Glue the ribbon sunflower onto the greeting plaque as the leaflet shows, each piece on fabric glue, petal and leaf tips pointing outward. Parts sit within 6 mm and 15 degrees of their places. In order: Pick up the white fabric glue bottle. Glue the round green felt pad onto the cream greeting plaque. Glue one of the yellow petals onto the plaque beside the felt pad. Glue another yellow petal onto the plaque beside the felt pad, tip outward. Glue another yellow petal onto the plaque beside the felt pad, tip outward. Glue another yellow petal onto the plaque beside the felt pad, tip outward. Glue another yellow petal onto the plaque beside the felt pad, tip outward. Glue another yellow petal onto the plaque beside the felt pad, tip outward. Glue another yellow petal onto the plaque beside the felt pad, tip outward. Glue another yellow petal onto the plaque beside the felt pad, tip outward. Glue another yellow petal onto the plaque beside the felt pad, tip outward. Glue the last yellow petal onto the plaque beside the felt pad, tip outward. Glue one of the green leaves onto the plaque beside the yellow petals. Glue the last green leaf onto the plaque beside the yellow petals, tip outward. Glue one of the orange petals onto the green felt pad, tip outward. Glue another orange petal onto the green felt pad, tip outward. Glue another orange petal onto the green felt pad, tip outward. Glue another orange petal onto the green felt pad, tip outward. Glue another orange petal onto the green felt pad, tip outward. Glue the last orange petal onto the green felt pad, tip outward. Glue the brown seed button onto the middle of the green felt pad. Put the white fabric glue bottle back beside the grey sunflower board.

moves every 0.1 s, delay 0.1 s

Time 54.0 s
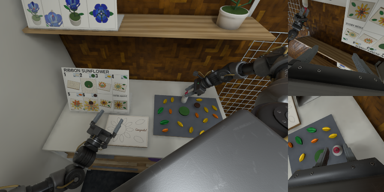C552 R572671391446582516528500596046e619566336 L460647335545486588411500545110e390623240 E471551

hold
hold
hold
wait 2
R498487500 L500501500500501500460
R493476498 L499501500500501500460
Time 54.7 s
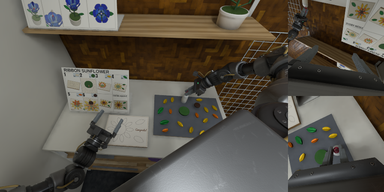C552 R572671391446582516528500596019e619565336 L460647335545486588411500545110e390623240 E471551

R477474491 L499502501500502500462
R460482482 L499503501500503500500
R449490476 L499504502500504500500
R446495473 L498504502500504500500
R448497469500499501500 L498504503500504500500
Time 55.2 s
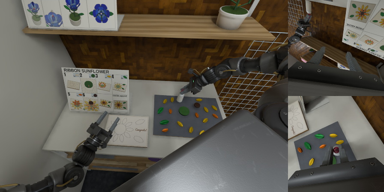C552 R559662386446582517529499596019e622561334 L460648336548486586413500549068e389623241 E471551

R451495465 L499504502500504500500
R454492463 L500504502500504500500
R455489461 L499504501500504500500
R455486461e486499512 L498504502500504500500
R456483462 L498504502500504500500
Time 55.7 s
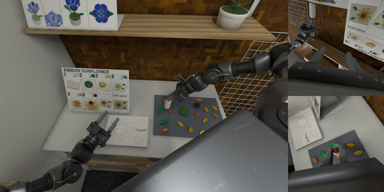C552 R536659369445582517528499596019e618563337 L460651337554486583416500554068e389622242 E471551

R455482464 L499504502500504500500
R454482465 L499504502500504500500
R452482469 L499504502500504500500
R450482472 L499504502500504500500
R448483477e447495530 L499504502500504500500
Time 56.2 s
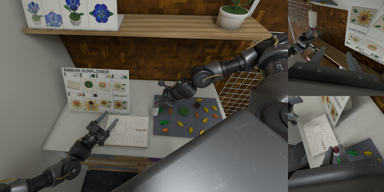C552 R514651352445582516528499596019e607563346 L459653338559486579420500560068e389621244 E471551

R445484483 L499504502500504500500
R443488492 L499504502500503500500
R441491500 L499503502500503500500
R441494507 L499502502
R443496510 L499501501500502500500
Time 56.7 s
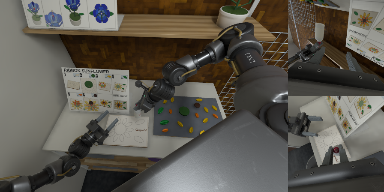C552 R488645345445582516528500596019e579561358 L459655339564486575424500565068e391621245 E471551

R452498511
R463498509e463495503
R479499506 L501500500
R492499502
hold
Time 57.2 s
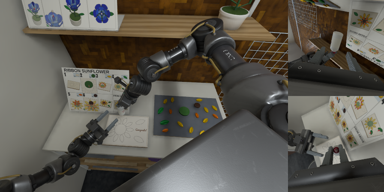C552 R466644350445582516528499596019e557559361 L459655339565486574425500566068e392621246 E471551

hold
hold
L506500506
L513501514
L522501524
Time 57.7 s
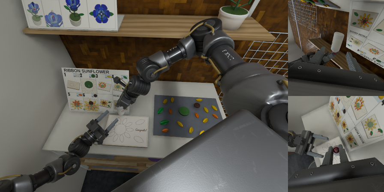C552 R466644350445582516528499596019e557559362 L459655340565486574425500566068e392621246 E471551

L527502529
L527501529
L523500525
L515500517
L508499510
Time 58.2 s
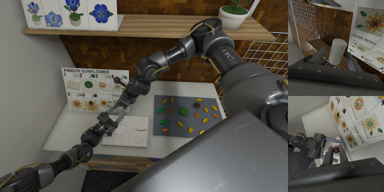C552 R466644350445582516528500596019e556559361 L470656352566486574425500566068e405623255 E471551

L503500504
hold
L500500500
L500500500500500500460
L500500500500500500460
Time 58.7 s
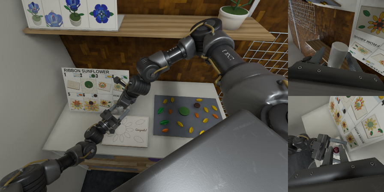C552 R466644350445582516528499596019e557559361 L473656355565486574425500566068e409624257 E471551

L500500500500500500460
L500500500500500500472
hold
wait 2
L500499499
hold
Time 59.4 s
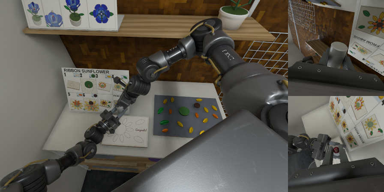C552 R466644350445582516528500596019e557559361 L473656355565486574425500566037e409624257 E471551

hold
hold
R500500500500501500525
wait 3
L500500500
hold
hold
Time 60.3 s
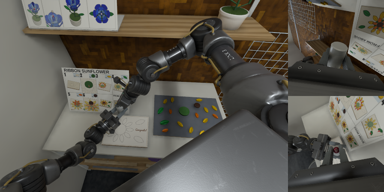C552 R466644350445582516528500596023e557559361 L473656355566486574425500566037e409624257 E471551

R500500500
R500498500
R500487500
R502476499
R516474495498502499500
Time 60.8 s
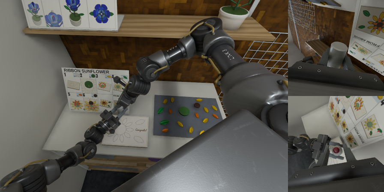C552 R466642350445582517529500596044e557558361 L473656355565486574425500566037e409624257 E471551

R533482490496506498540
R547495488494510497540
R554508488493512496540 L499500498
R556519492493512495532e537506495 L491499489
R556525497492513495500e541509492 L481498479
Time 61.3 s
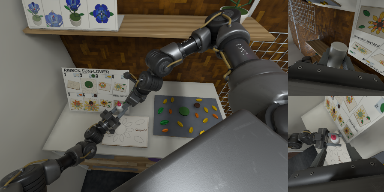C552 R482636346450585517539505592071e568552361 L473656355565486574425500566037e409624257 E471551

R553528503492513495500e542511490 L474494471
R550529507493513494500 L474489471498501497500
R551532512493513494500 L483492480486504484500
R550532515493513494500 L493495492473506469500
R550532519493513493500 L500499499464508459500e499506489
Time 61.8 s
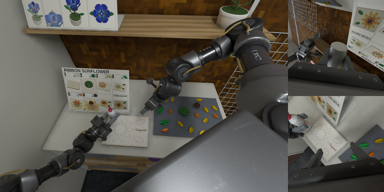C552 R508649348461591516559511580089e588558356 L463653344565486574426510567037e394621249 E471551

R549531521493512493500 L501500500462508457500
R548531522493512492500 L499499500462508457500
R548531520494512492500e515505492 L499500499462508457500
R548530520494512492500 L499499500462508457500
R549530520494512492500e512510492 L500500500461508456500
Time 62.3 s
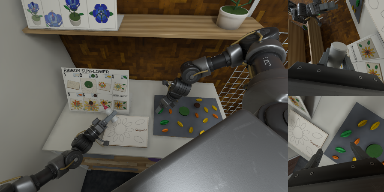C552 R531665357475596511575512565089e600562350 L462652343565486574470585542037e394625243 E471551

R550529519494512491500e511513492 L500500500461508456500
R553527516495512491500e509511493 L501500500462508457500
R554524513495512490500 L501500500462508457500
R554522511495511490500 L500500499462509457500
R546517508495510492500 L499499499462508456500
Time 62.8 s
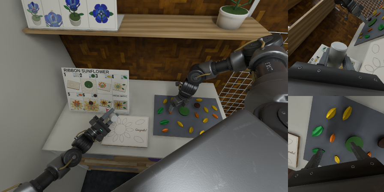C552 R556678365491599505588506547089e604566347 L462653343565486574541589480037e397629237 E471551

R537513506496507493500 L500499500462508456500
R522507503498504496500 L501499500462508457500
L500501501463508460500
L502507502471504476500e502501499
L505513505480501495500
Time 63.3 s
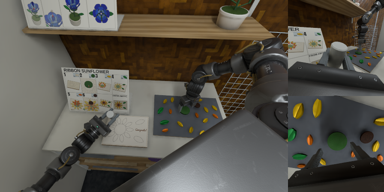C552 R571684368500600500593500538089e605568346 L462653343565487574576515436037e402634233 E471551

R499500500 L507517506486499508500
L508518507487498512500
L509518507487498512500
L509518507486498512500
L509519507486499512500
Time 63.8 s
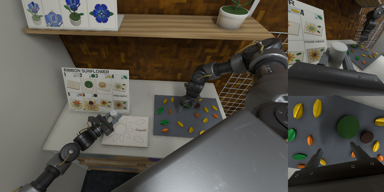C552 R571684368500600500593500538089e605568346 L466660346564510576577500436037e401632236 E471551

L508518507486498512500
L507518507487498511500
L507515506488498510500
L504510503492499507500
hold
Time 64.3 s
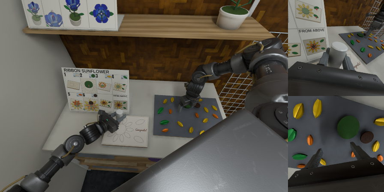C552 R571684368500600500593500538089e605568346 L470669349557538572578500438037e403629244 E471551

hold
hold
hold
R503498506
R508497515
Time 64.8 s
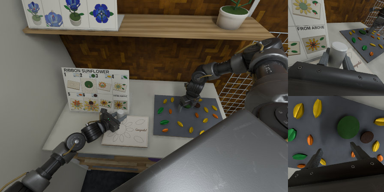C552 R571684368500600500593500538089e606568346 L470670350556542571579501438037e403629245 E471551

R513497526 L500500500
R516500534
R515501532
R512502525
R507501514
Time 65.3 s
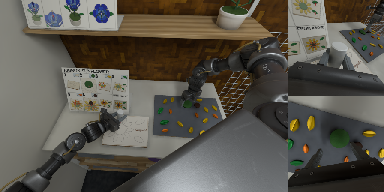C552 R577684380500600500593500538089e603569347 L470670350556542571579501438037e403629245 E471551

hold
hold
hold
hold
R499513500 L500507500
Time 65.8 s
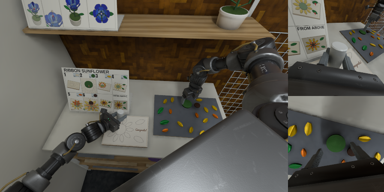C552 R578684384500600500593500538089e602569348 L470670350556542571579501438037e403629245 E471551

R499524500 L500514500
R499525500 L500515500499500499500
R500515501 L499511500
L500505499500500500500
L500502499
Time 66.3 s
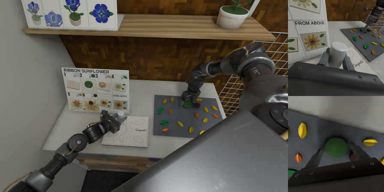C552 R578692384500600500593500538089e598575349 L470675350556542571579499438037e405629245 E471551

hold
R500500500500500500472
hold
hold
hold
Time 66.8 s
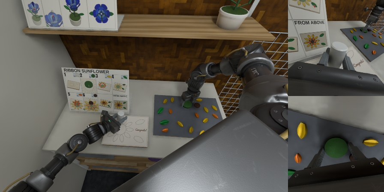C552 R578692384500600500593500538071e598575349 L470675350556542571579500438037e405630246 E471551

L500501499
L501497498
L505493495
L514493489
L522498483
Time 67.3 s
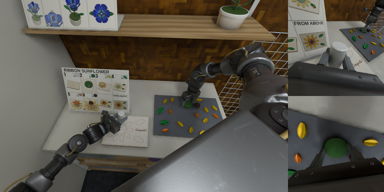C552 R578692384500600500593500538070e598575349 L471674349556542571579500438037e405630245 E471551

L518504485
L508507493
L501506499
L500502500
L498496499
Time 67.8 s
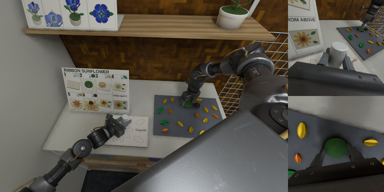C552 R578692384500600500593500538070e598575349 L477675345556542571579500438037e407633242 E471551

L494493498
L483494494
L474499490e478494489
L478504491
L489507496
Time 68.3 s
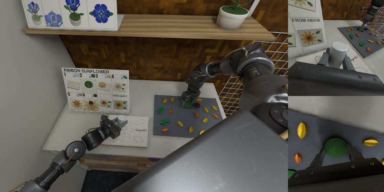C552 R578692384500600500593500538070e598575349 L470674342556542571579500438037e402632239 E471551

hold
hold
hold
hold
hold
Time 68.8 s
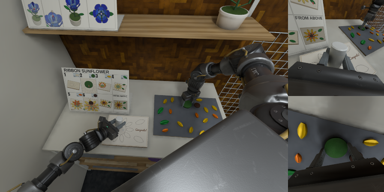C552 R578692384500600500593500538070e598575349 L469675341556543571579501438037e400631238 E471551

R500486500e505487500 L500488500
R497472498 L497475498
R484464493 L481468491
R468467484 L464473482
R453478478 L450483475
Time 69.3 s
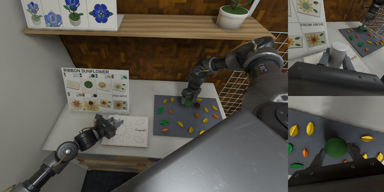C552 R575683382500600500593500538070e600569348 L464667339556543571579500438037e396629236 E471551

R446490475 L445491473
R444499473 L444497473
R444501472e468505514 L446497474
R444501472e465505514 L453497477
R445500472e463506513 L463498482
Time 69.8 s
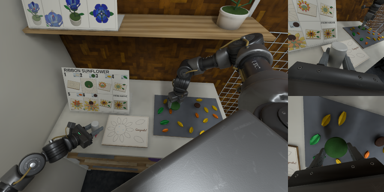C552 R549679370500600500593500538070e593568352 L439663326556542571579500438037e379622221 E471551

R444500471e459508512 L478499489
R443501471
R443501472
R445501473
R443500473
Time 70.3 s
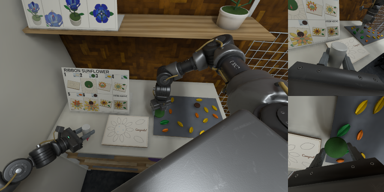C552 R522679356500600500593500538070e573571358 L431663323556542571579500438037e374618215 E471551

R443500473
R442501475e441508498
R443503477
R442506478
R442509479
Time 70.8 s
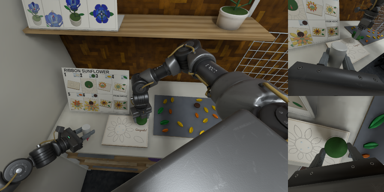C552 R495680344500600500593500538070e546576358 L432663323556542571579500438037e374618215 E471551

R441511481
R443512483
R451511486
R460509489
R477505494
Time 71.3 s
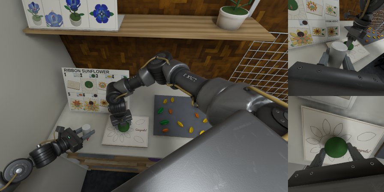C552 R468686336501600500593499538070e520583349 L432663323556542571579500438037e374618215 E471551

hold
hold
hold
hold
R500508500
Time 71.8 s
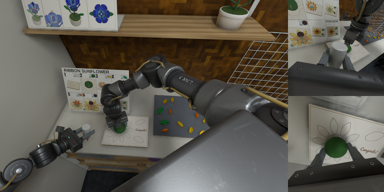C552 R464686335500600500593500538070e514585346 L431663323556542571579500438037e374618215 E471551

R500514500
R500516500
R500510501
R500506500
R500503500500500500510
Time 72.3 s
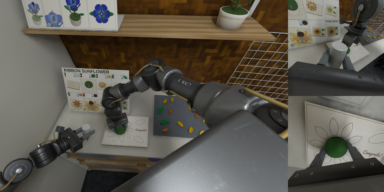C552 R464691335500600500593500538070e514588345 L431663323556542571579500438037e374618215 E471551

R500503500500500500505
hold
hold
R501498500
R502485499501501500500
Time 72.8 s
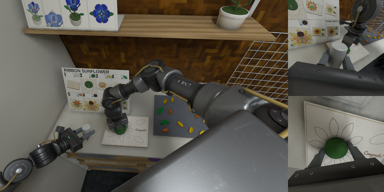C552 R464692335500600500593500538075e514588344 L432663323556542571579500438037e374618215 E471551

R505472499500502500500e504480511
R520468497500508500500
R538473495500513499467
R554484493500517500500 L503500502
R561493494500517500500 L508500503
